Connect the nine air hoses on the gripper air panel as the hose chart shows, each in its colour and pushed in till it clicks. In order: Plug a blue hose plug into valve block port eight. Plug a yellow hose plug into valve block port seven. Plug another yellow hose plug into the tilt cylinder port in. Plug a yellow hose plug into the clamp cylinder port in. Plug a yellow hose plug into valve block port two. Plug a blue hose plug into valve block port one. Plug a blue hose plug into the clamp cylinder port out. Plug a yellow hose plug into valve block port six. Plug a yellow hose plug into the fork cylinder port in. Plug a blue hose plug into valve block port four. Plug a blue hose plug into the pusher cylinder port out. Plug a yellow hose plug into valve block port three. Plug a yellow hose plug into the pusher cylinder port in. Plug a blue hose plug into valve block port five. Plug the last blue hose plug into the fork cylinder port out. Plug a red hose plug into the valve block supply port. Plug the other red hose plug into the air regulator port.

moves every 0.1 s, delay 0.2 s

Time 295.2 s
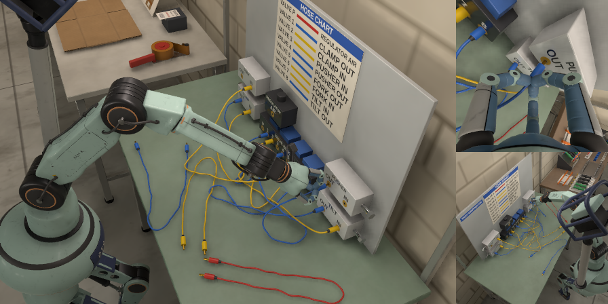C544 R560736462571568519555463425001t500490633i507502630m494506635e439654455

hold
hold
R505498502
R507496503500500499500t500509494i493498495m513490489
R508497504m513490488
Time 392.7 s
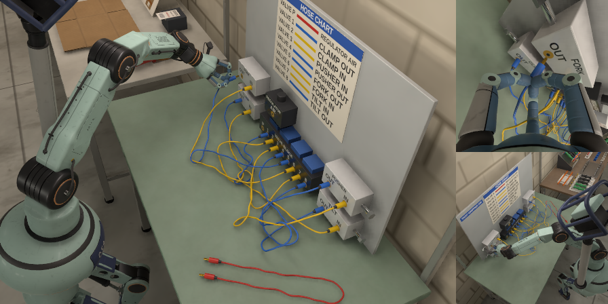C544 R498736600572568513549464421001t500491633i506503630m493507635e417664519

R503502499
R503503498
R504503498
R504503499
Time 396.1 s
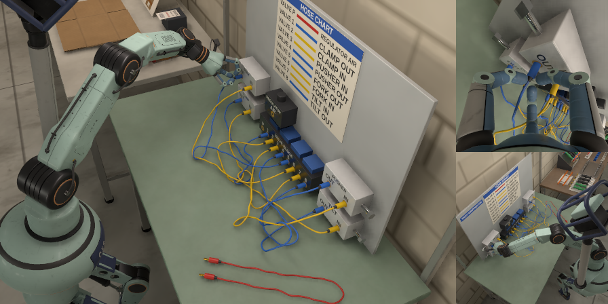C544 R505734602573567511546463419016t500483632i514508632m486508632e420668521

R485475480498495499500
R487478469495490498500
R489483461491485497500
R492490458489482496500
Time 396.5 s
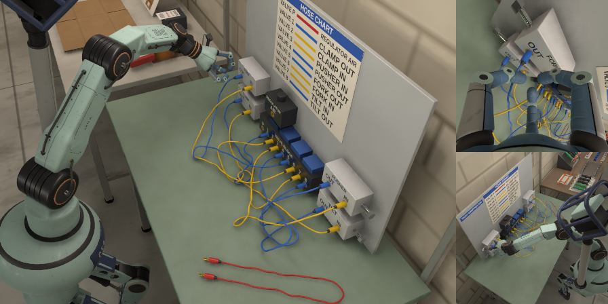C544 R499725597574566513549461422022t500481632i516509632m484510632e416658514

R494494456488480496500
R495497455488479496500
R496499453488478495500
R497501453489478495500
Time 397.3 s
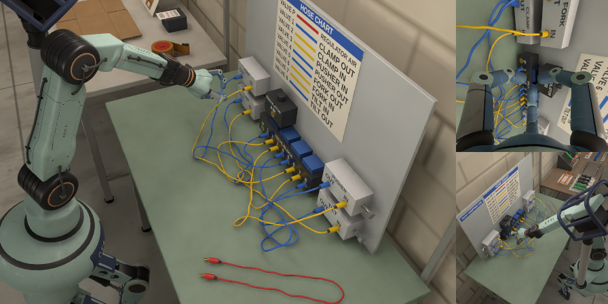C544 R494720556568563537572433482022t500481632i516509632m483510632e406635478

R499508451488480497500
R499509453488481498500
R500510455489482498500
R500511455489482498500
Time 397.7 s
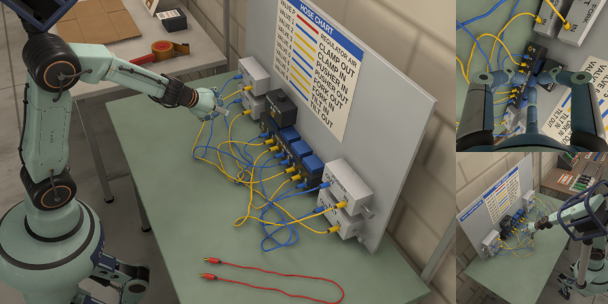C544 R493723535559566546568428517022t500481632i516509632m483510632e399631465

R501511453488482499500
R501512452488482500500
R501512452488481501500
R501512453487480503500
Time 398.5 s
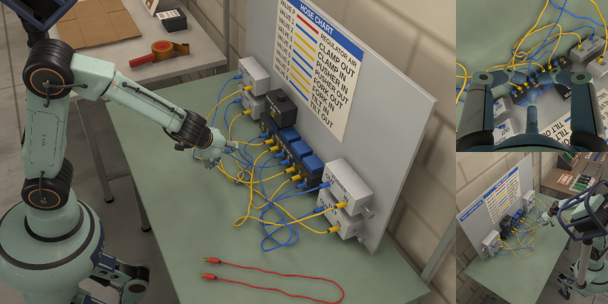C544 R492732494530583547540444573022t500481632i516509632m483510632e401631459

R503515454490478509500
R504516455490478509500
R504517455491478510500
R504518456492478512500
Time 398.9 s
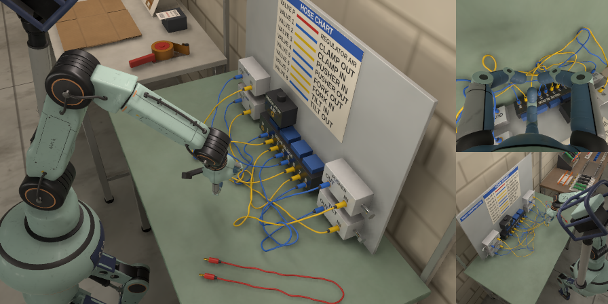C544 R492738473505591541518459589022t500481632i516509632m483510632e413636456

R504519457493479513500
R503521457494480514500
R503523456494481515500
R502525457495483515500
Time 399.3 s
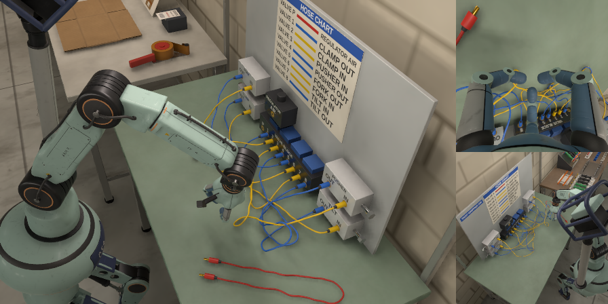C544 R492746454477593528494470595022t500481632i516509632m483510632e429646451

R501527458496485515500
R500529463497490513500
R500529471498495510500
R499525481498498507500
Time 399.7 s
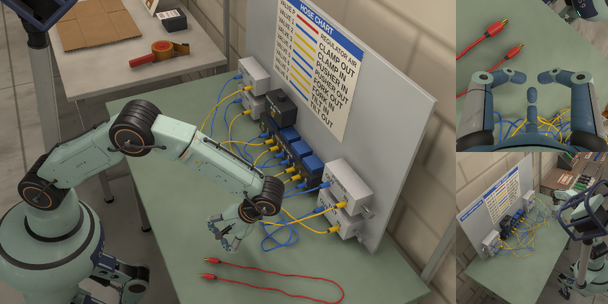C544 R492755436454587516479472594022t500481632i516509632m483510632e445661445

R497520489499500504500
R497514495500501502500
R498509498500501501500
R500505500
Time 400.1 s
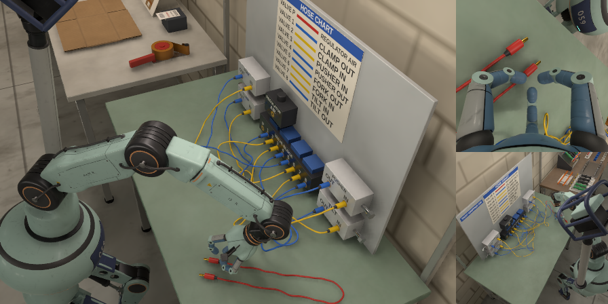C544 R490766427443581513479470593022t500481632i516509632m483510632e452673440

hold
hold
R500500500
hold
R500502499500499500500
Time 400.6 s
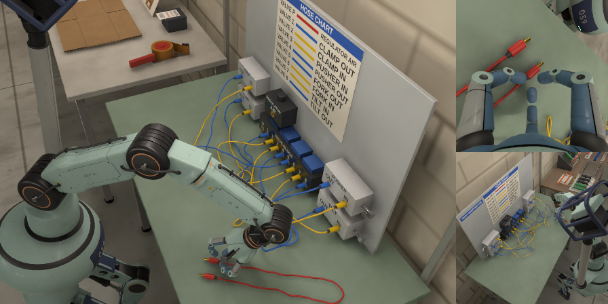C544 R490768426443581513480470593022t500481632i516509632m483510632e453675439

R499503499
R499504499
R498505500
R498506500
R499506500
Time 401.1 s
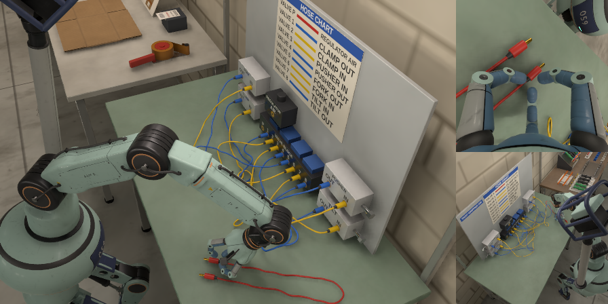C544 R490769426443581513479470593022t500481632i516509632m483510632e453675439

R500506500
R500505500
R500505500
R500506500
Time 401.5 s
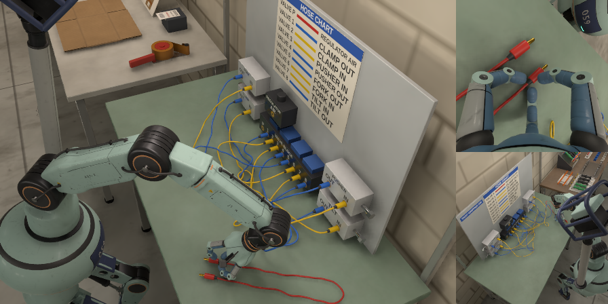C544 R490771426443581513479470593022t500481632i516509632m483510632e454676439

R500500500
Rt500498501
Rm500499501
Rt500499500
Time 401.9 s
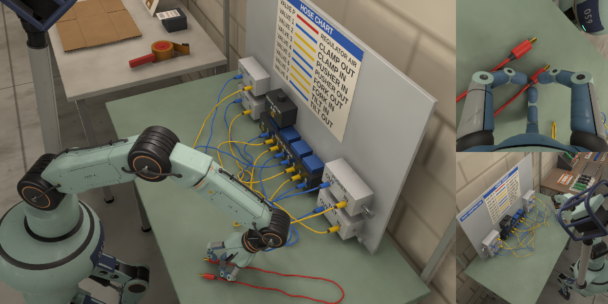C544 R490772426443581513479471593021t500482632i516509632m484510632e454676439

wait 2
R500501500500499501500t500505500i496498500m505497499
R500502500
R500502501500500500500i496498500
Rt500504500i496497500m504497500
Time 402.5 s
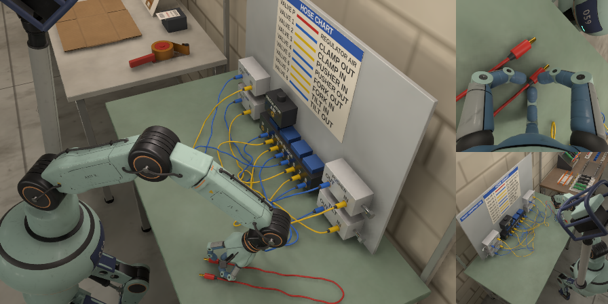C544 R490772426442581512479471593021t500482632i516509632m484509633e454677439

Ri500500501
Rt500504500i501500500m501499500
Rt500504501m499500500
R500502499t500504501
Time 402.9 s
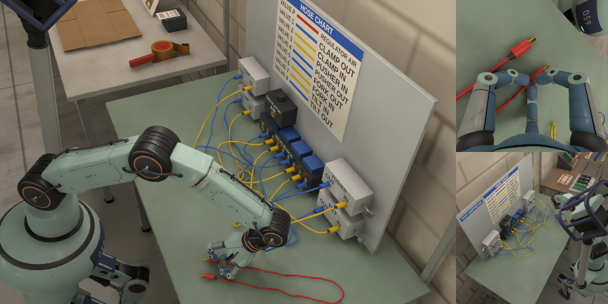C544 R489772426442581512479471593011t500488632i513507633m489506633e454677439

Rt500499500i499500500m500499500
Rt500501498i496498498m504497498
Rt500501497i494497497m505496497
Rt500502498
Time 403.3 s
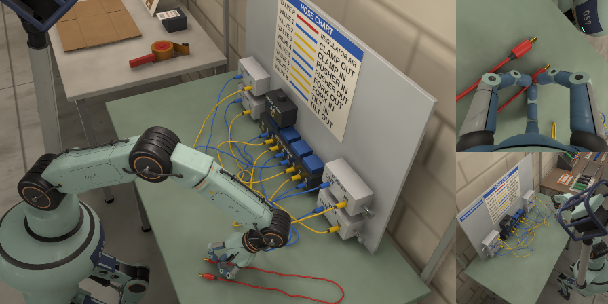C544 R490772426442581512479471593010t500491633i514508632m489507632e454677439

Rt500503498
R500501500m505496497
Rt500504497i495497498m506496496
R500500500t500505497i495497498
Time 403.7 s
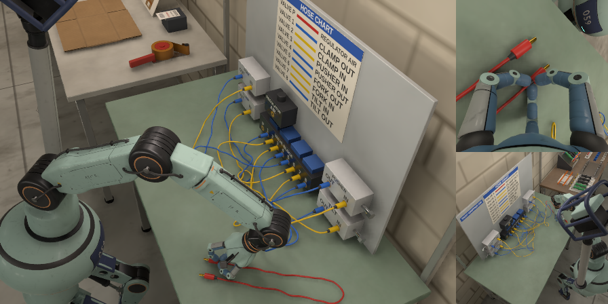C544 R490772426442581512479470593008t500490632i513507631m490506632e454677439

R500499500i494497498m507495495
R500497500501500503500t500506496i495497498m508495494
R500494500501500508500t500505496i497498499m507496495
R501492500502500512500i497498499
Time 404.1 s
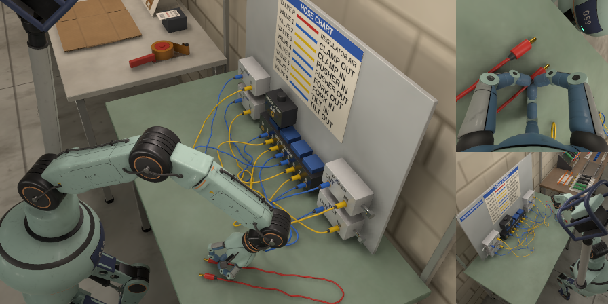C544 R490772426442581512479470593007t500490633i510506630m490506632e454677439

R501491501503500513500t500505497i498499499m507495495
R501487504
R502482508500500501500t500506497i497498499m507494495
R502480516498502496500t500505497i498499499m506494495
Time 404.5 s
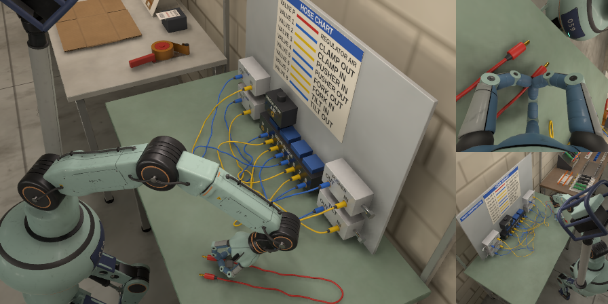C544 R489769426431571515484465592002t500491631i507504628m492507632e458685438

R501481523497506493500
R502482530495511490500t500505497i498499499m506494495
R502484534494515488500t500506497i497498499m507493495
R502487537494517487500i498499499m507494495
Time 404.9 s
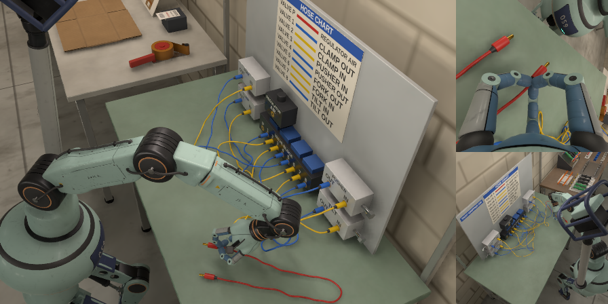C544 R490761433434574516486468594002t500491632i507504629m492507632e455677442

R502489538495519488500t500507496i497498498m508493493
R503491538496521489500t500508495i495497497m509492492
R503492537497521489500m510492492
R503493537498521490500
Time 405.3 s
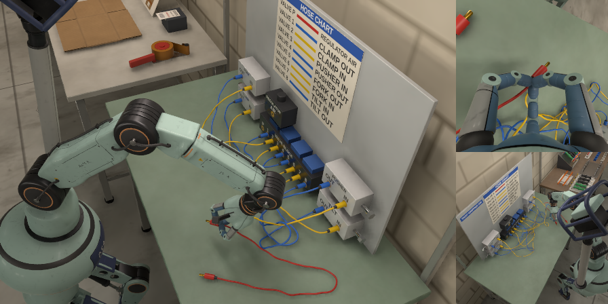C544 R492755449453586522504477597002t500492633i507504629m493507633e445661448

R503494537499522491500
R504495538500524491500
R504496538500524492500
R504497539501524493500
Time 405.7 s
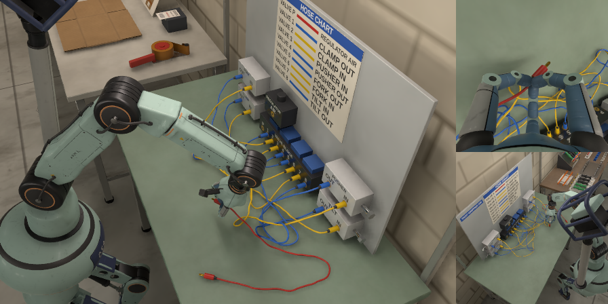C544 R493753463472592529529478593001t500492633i507504629m493507633e435650454

R504497538502523494500
R504498538503524494500
R504499537504524494500
R504499537505524495500
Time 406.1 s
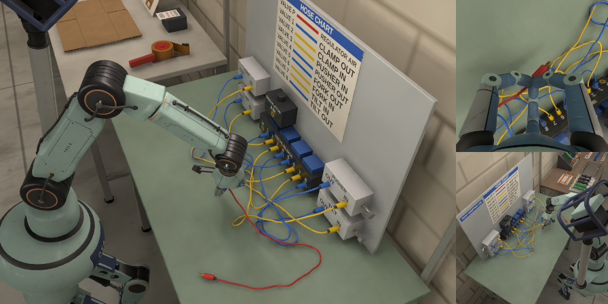C544 R496751482497593536560473575001t500492633i507504629m493507633e426643459

R504499537506524496500
R504500536506524497500
R504500536507524497500
R504501535507524498500
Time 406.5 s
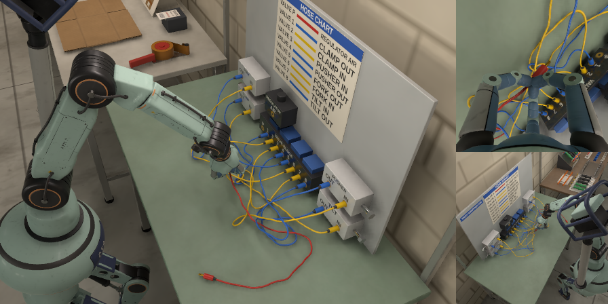C544 R498751497515591539578465551001t500492633i507504629m493507633e421640463

R504502535508524498500
R505502534508523498500
R505502534508523498500
R506503534509523498500
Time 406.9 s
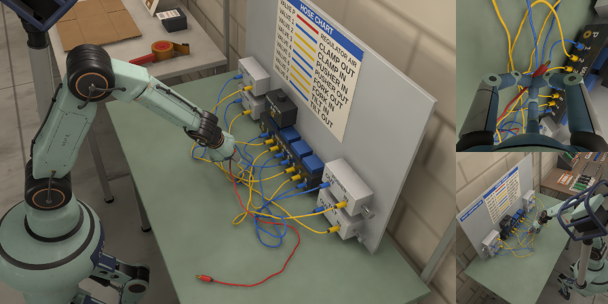C544 R501751514535585539590458511001t500492633i507504629m493507633e418639468

R505503533509522498500
R504503527507518498500
R504502523506515498500
R505502521506513498500t500506496i497498499m507493494
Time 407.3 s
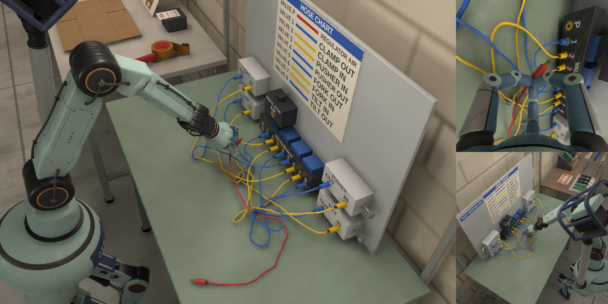C544 R503753528549579535587457475001t500492633i507504629m493507633e420641474

R505503521507513498500
R508507528508516498500
R512511535509520497500i497498498
R515515536509517496500t500507496i496498498m508492493
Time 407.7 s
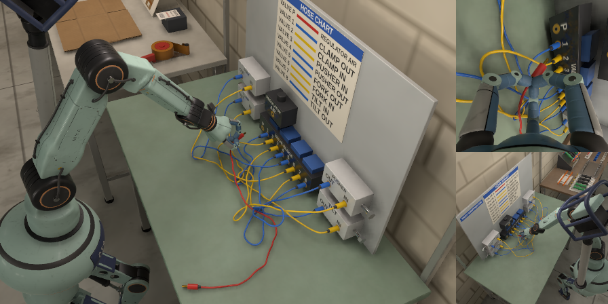C544 R505754537558575531578459453001t500492633i507504630m493507634e422644481

R518516532507511497500t500508495i495497497m509492492
R517514523504506498500i494497496m510491491
R514511515t500509494i493496496
R511508509500500498500t500508495i495497497m509491492
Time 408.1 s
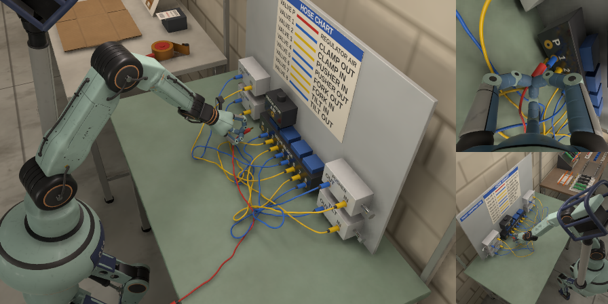C544 R511760552567570525563464431001t500492633i507504630m493507634e428653493

R507505504t500507496i496498498m507492493
R503502502m508492493
Rt500507495
R500500500i496497497
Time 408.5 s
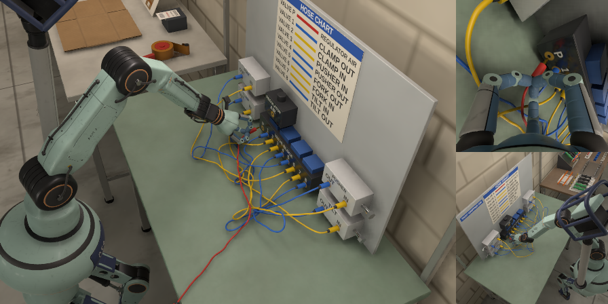C544 R516764556569568524560463429001t500492634i506504630m493507634e431658498

hold
hold
R501500502501504500500
R501499505501508500500t500506496i497498498m507492494
